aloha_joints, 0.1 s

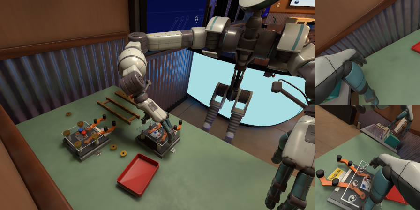R joints 104 55 -91 95 116 -59 -53, 694 -207 78, -5 2 -100, 11 99 1, 119, tips 21 -28 144, 30 142 146, 6 143 147. L joints 84 40 -42 102 46 -93 39, 811 219 241, 1 0 -100, -100 0 -1, 119, tips 21 14 152, 30 -130 154, 6 -130 154. Torso joints 480. Base. Camera 1167 80 600, -70 -43 -56, -55 84 4
[1.471, 0.699, -0.731, 1.775, 0.794, -1.622, 0.685, 1.00, 0.021, 0.014, 0.152, 0.030, -0.130, 0.154, 0.006, -0.130, 0.154, 1.816, 0.966, -1.584, 1.666, 2.020, -1.029, -0.921, 1.00, 0.021, -0.028, 0.144, 0.030, 0.142, 0.146, 0.006, 0.143, 0.147, 0.480, 0.000, 0.000, 0.000]

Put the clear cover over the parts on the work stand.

[1.471, 0.700, -0.731, 1.775, 0.794, -1.622, 0.685, 1.00, 0.021, 0.014, 0.152, 0.030, -0.130, 0.154, 0.006, -0.130, 0.154, 1.809, 0.965, -1.583, 1.664, 2.016, -1.024, -0.924, 1.00, 0.019, -0.020, 0.147, 0.029, 0.126, 0.152, 0.006, 0.135, 0.149, 0.480, 0.000, 0.000, 0.000]
